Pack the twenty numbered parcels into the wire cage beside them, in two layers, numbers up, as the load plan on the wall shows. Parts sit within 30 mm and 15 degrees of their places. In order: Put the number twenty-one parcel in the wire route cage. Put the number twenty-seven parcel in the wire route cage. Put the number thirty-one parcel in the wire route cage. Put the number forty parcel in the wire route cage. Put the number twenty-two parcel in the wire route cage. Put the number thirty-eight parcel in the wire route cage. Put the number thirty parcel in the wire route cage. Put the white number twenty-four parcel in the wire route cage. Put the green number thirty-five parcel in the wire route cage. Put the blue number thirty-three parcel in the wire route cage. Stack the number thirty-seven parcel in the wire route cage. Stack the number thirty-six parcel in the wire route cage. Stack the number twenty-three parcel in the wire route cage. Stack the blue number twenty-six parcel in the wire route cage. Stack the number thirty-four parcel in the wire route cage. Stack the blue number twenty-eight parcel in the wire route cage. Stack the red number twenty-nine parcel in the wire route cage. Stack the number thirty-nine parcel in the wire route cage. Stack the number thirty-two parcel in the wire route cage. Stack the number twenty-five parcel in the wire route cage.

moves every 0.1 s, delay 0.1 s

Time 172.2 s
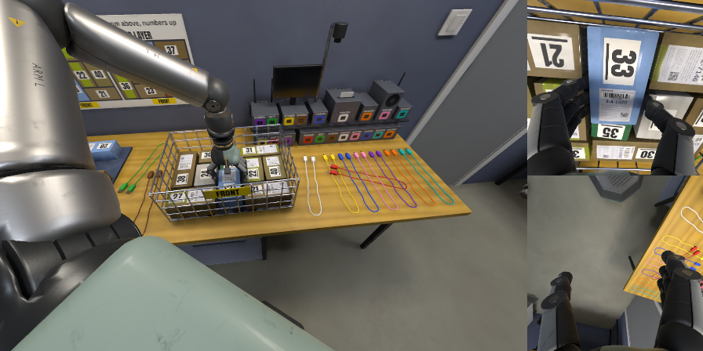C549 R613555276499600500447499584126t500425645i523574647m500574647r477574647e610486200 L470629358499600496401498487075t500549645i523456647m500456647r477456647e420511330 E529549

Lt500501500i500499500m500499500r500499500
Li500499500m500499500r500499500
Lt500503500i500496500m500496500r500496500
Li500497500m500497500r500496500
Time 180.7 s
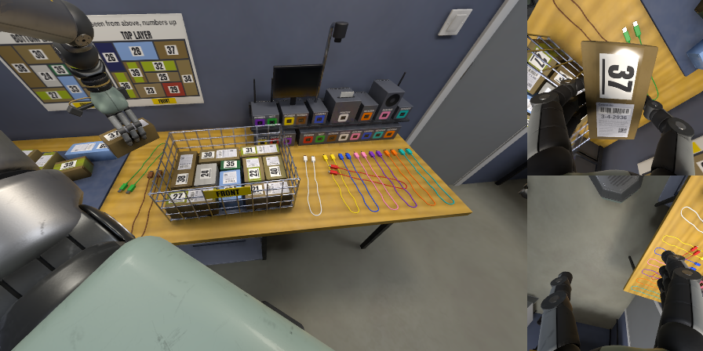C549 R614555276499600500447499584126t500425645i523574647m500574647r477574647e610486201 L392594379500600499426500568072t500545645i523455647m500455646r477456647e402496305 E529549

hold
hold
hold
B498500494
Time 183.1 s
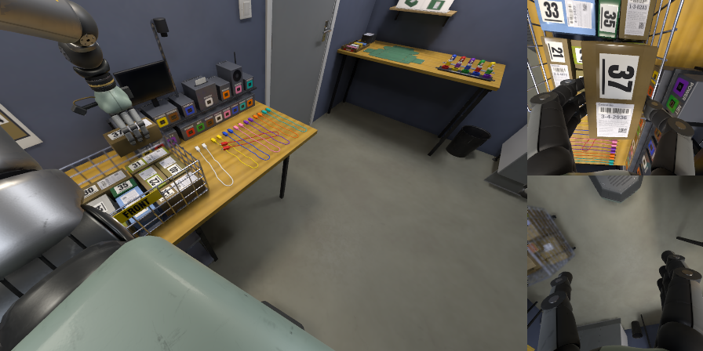C549 R614555276499600501447499584126t500425645i523574647m500574647r477574647e610486201 L392595379500600499426500568072t500545645i523455647m500455646r477456647e402496305 E529549

L503523501500500501500
L502531500
L502535500500501501500
L501534500
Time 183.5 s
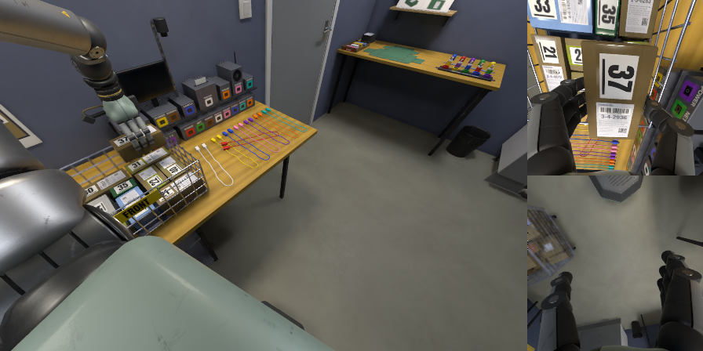C549 R614555276499600500447499584126t500425645i523574647m500574647r477574647e610486201 L393606380499600499427500568072t500545645i523455647m500455646r477456647e399502309 E529549

L501529502
L502522504
L502517506
L502512504
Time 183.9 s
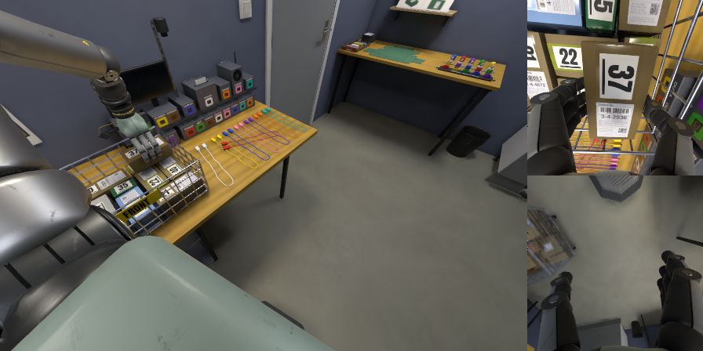C549 R614555276499600500447499584126t500425645i523574647m500574647r477574647e610486201 L394618381499600499427500568072t500545645i523455647m500455646r477456647e399508314 E529549

L501509501
L500504499
hold
hold
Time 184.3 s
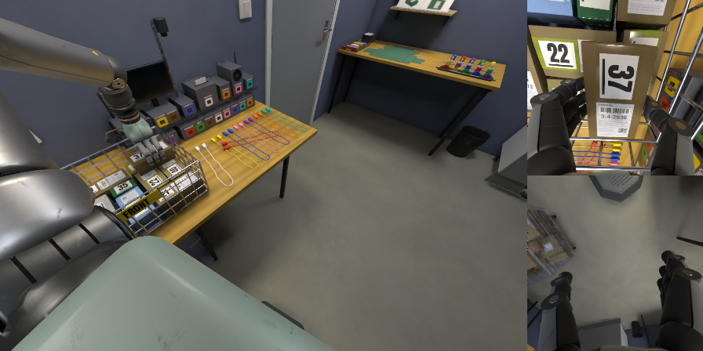C549 R614555276499600500447499585126t500425645i523574647m500574647r477574647e610486200 L394622382499600499427500568072t500545645i523455647m500455646r477456647e398510315 E529549

hold
Lt500489499i500506500m500505500r500506500
Lt500496500i500502500m500502500r500502500
Lt500501500i500499500m500499500r500499500
hold
Li500499500m500499500r500499500
Lt500501500i500499500m500499500r500499500
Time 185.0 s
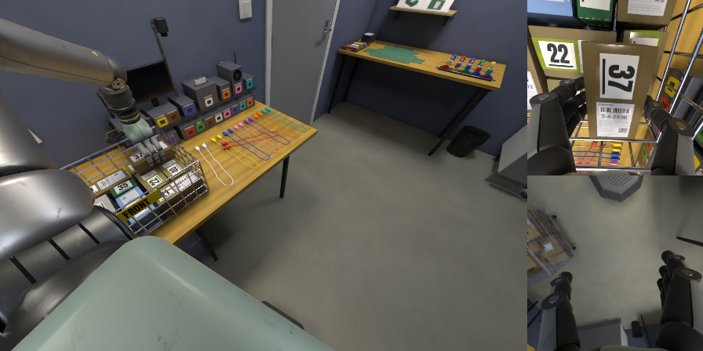C549 R614555276499600500447499585126t500425645i523574647m500574647r477574647e610486201 L394622382499600499427500568076t500548645i523454647m500454647r477454647e398510315 E529549

Lt500502500i500497500m500497500r500497500
Lt500503500i500496500m500496500r500497500
Lt500503500i500498500m500498500
Lr500499500
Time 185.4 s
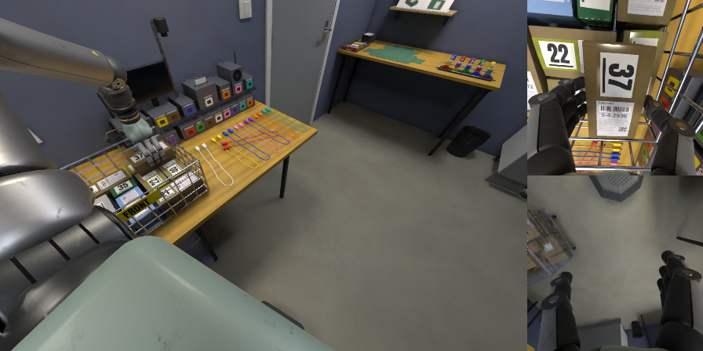C549 R614555276499600500447499584126t500425645i523574647m500574647r477574647e610486201 L394622382499600499427500568081t500549645i523451647m500451647r477452647e398510315 E529549

L500498499501500501500t500501500i500501500
L500494498504499503500
L500489498508499506500
L499489499510500509500
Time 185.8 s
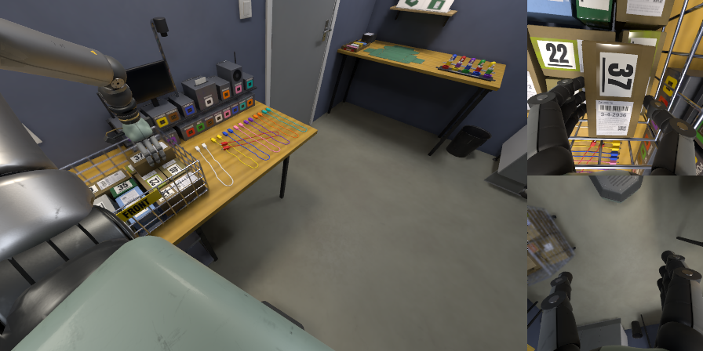C549 R614555276499600500447499584126t500425645i523574647m500574647r477574647e610486200 L393621382495600503427494568082t500550645i523451647m500451647r477451647e397508312 E529549

L498491501512500512500
L497493502513500514500
L496494503512500514500
L496494503512500513500
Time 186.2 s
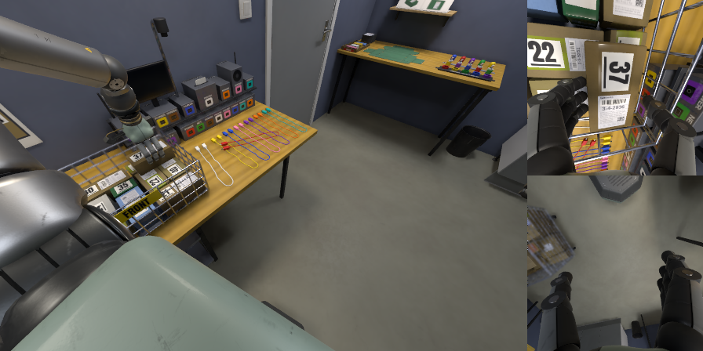C549 R614555276499600500447499585126t500425645i523574647m500574647r477574647e610486201 L392617384477595521430469564082t500550645i523451647m500451647r477451647e397503309 E529549

L497494502512500513500e510493503
L497495502511500512500e511494506
L497496502509500510500
L498497501506500506500
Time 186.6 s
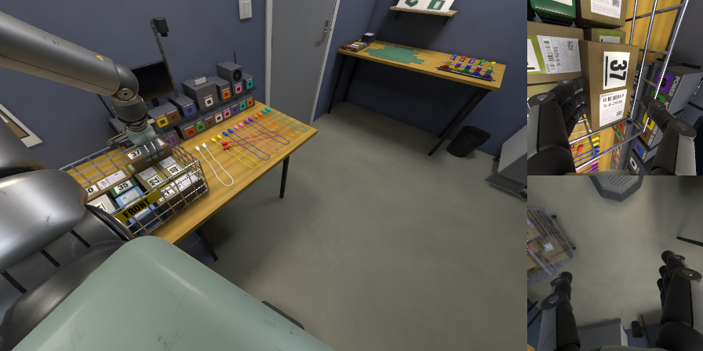C549 R614555276499600500447499585126t500425645i523574647m500574647r477574647e610486201 L390615386461584536438446557082t500550645i523451647m500451647r477451647e401501310 E529549

hold
hold
hold
hold
hold
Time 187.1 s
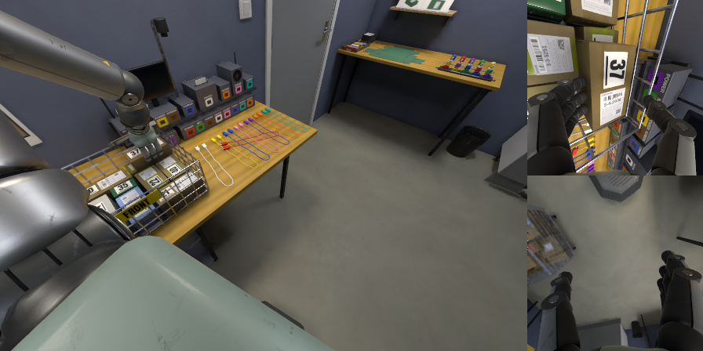C549 R614555276499600500447499584126t500425645i523574647m500574647r477574647e610486201 L390615386458582539440442555082t500550645i523451647m500451647r477451647e401501310 E529549

L500500498
hold
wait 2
L502495496t500502500i500498500m500498500r500498500
L505491494
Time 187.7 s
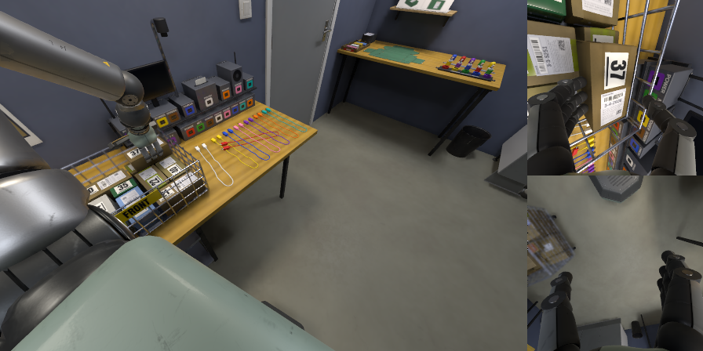C549 R614555276499600500447499585126t500425645i523574647m500574647r477574647e610486201 L390615386458582539440442555082t500550645i523451647m500451647r477451647e401500309 E529549

L506485494t500502500
L504479495500499500500e497494490
L499473497499497498500e492497486
L492471498497493496500e495495487
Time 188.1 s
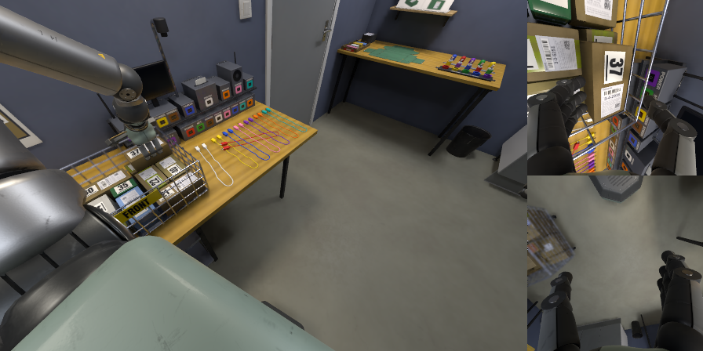C549 R614555276499600500447499584126t500425645i523574647m500574647r477574647e610486201 L391608384458582539439443555085t500552645i523449647m500449647r477449647e399498304 E529549

L482474498494488493500
L474481498493483490500
L467487498492479487500
L462491498492477485500
